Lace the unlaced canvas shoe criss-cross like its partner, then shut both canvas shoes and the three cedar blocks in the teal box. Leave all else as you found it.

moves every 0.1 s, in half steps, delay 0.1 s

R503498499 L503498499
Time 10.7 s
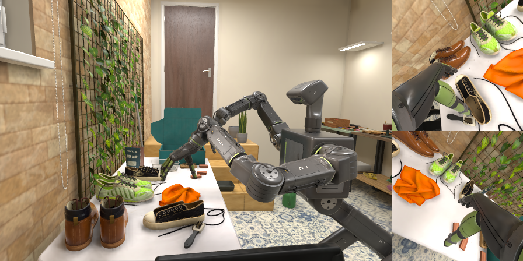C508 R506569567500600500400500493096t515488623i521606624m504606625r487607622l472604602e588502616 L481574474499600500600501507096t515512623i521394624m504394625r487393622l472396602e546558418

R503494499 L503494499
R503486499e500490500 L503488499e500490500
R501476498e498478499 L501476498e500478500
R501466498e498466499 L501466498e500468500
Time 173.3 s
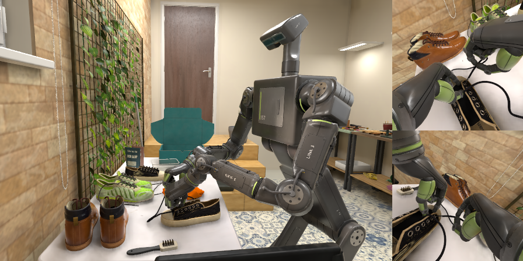C508 R471596484475590465419461457000t518538606i519552608m507544567r490542559l479541553e547567574 L479601469498596529600500507005t514467625i516439625m506456574r490460566l478461559e565566410

hold
hold
R503498497
R504500495
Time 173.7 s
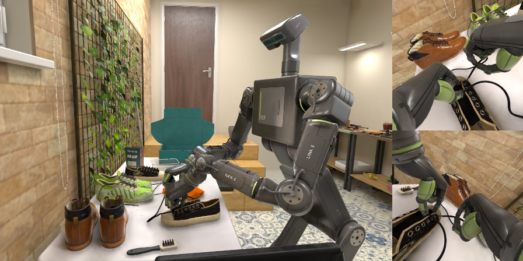C508 R471596485475590465419461457000t518538606i519552608m507544567r490542559l479541553e547567574 L479601469498596529600500507005t514467625i516439625m506456574r490460566l478461559e565566410

R504504495
R504504495
R504502493
R505504491496500499500
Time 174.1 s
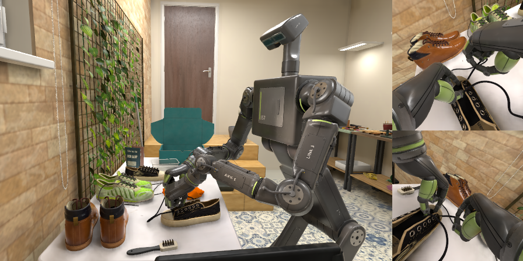C508 R471597484475590465419461457000t518538606i519552608m507544567r490542559l479541553e548568573 L479601469498596529600500507005t514467625i516439625m506456574r490460566l478461559e565566410

R504510495485500493500
R503516499474500489500
R504518499468500487500
R505516498470500488500
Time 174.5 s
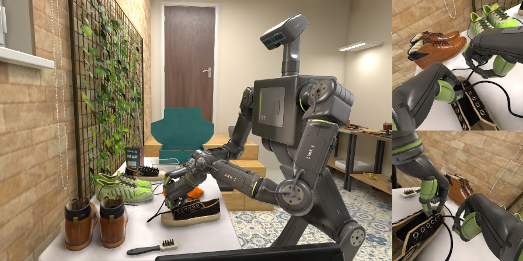C508 R472599482479587455417460461000t518538606i519552608m507544567r490542559l479541553e549568573 L479601468498596529600500507005t514467625i516439625m506456574r490460566l478461559e565566410

R505514491478500490500
R506514483485500493500
R507512479489498494500
R507512479491498495500
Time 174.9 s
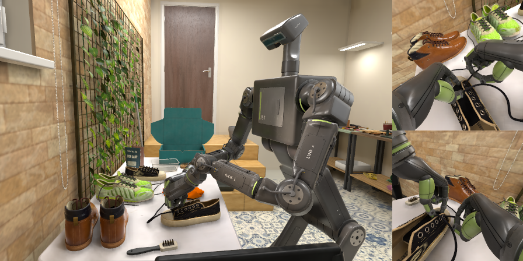C508 R473603480485579441414460468000t518538606i519552608m507544567r490542559l479541553e549568574 L479601469498596529600500507005t514467625i516439625m506456574r490460566l478461559e565566410

R507514479491498497500
R509514480489498496500
R506506489492498497500
R503500499
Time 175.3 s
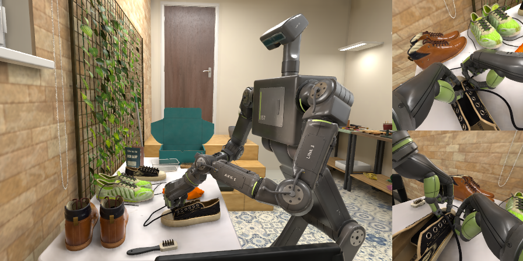C508 R474606475489575435413461470000t518538606i519552608m507544567r490542559l479541553e548568572 L479601469498596529600500507005t514467625i516439625m506456574r490460566l478461559e565566410

hold
hold
hold
hold
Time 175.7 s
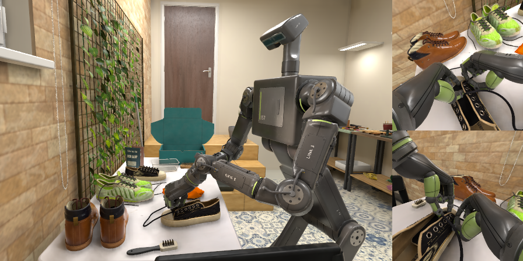C508 R474606475490574434413461470000t518538606i519552608m507544567r490542559l479541553e547568572 L479601469498596529600500507005t514467625i516439625m506456574r490460566l478461559e565566410

hold
hold
hold
hold
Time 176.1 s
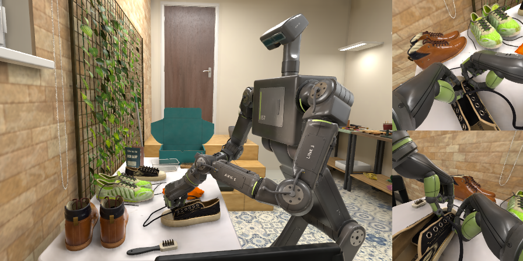C508 R474606475490574434413461470000t518538606i519552608m507544567r490542559l479541553e547568572 L479601469498596529600500507005t514467625i516439625m506456574r490460566l478461559e565566410

hold
hold
hold
L504500501e498498495
L504504501t500494500i500505500
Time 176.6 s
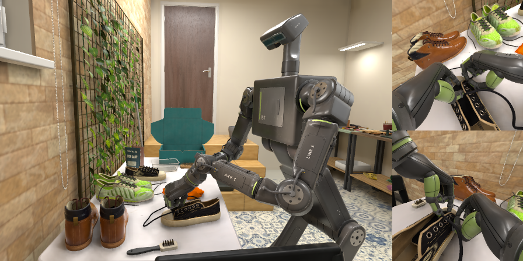C508 R474606475490574434413461470000t518538606i519552608m507544567r490542559l479541553e547568572 L479601469498596529600500507005t514467625i516439625m506456574r490460566l478461559e565566410

hold
Lt501494500i501505500
Lt501494500i501505500
Lt500494500i501505500
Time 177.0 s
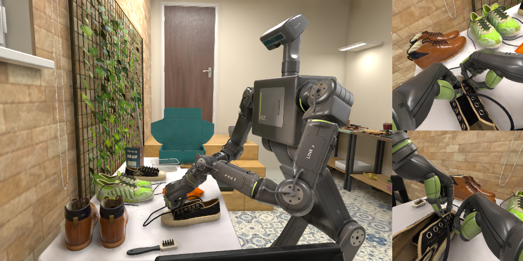C508 R474606475490574434413461470000t518538606i519552608m507544567r490542559l479541553e547568572 L479601469498596529600500507000t515462625i516443626m506456574r490460566l478461559e565565409

Lt500493499i501506499
Lt500492499i501507499
Li501507498
L503500499t500493498i500506498
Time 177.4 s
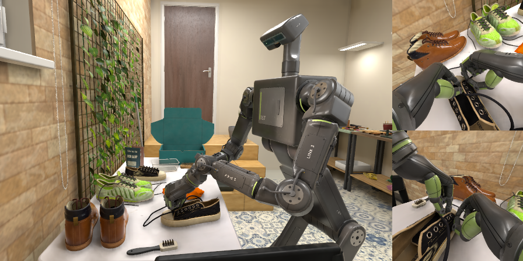C508 R474606475490574434413461470000t518538606i519552608m507544567r490542559l479541553e547568572 L479601469498596529600500507000t515460626i516445626m506456574r490460566l478461559e565565409

Lt501487496i502513496m500500498r500499498l501500499
Lt501480493i503519493m500500497r500500497l501499497
Lt502479493i504520493m500500497
Lm500500497r500500497l501500497
